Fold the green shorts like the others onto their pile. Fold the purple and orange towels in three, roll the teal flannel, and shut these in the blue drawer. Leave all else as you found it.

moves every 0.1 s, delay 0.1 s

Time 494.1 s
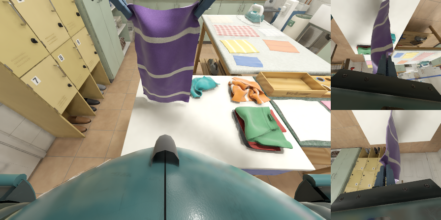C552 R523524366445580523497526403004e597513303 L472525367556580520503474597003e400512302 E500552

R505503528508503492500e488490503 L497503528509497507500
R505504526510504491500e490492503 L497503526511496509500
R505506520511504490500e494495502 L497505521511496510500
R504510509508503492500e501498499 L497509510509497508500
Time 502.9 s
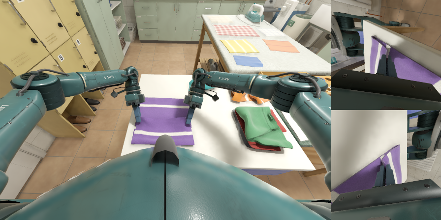C552 R526619328476572435495432427004e583553311 L468619332516572433504568573003e418552312 E500552

L500500500
R500500500499500500500
R500501499 L500500498499501500500
R500502497 L500500496
R500502495 L500501495
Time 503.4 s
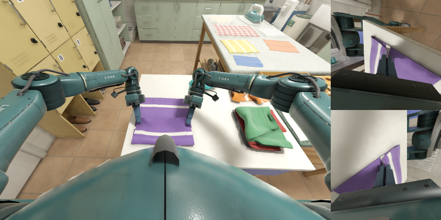C552 R526619328476572435495432427004e583553311 L468619332516572432505568573003e419552312 E500552

R500501495 L500501495
hold
R500500499499500500500
hold
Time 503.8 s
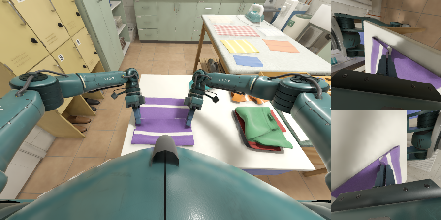C552 R526620327476572435495432427004e584553310 L468620330516572432505568573003e417552312 E500552

hold
R500500500500500500516 L500500500499500500517
hold
hold
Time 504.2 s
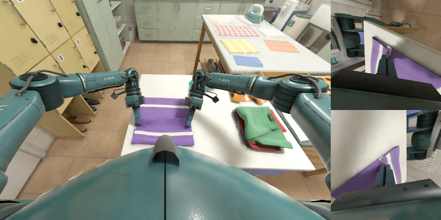C552 R526620327476571434495431427007e584553310 L468620330516571432505568573004e418552312 E500552

hold
hold
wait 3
R500498505502500500526 L500498505503500500526
R500496510505500500500 L500496511505500500500e502491503
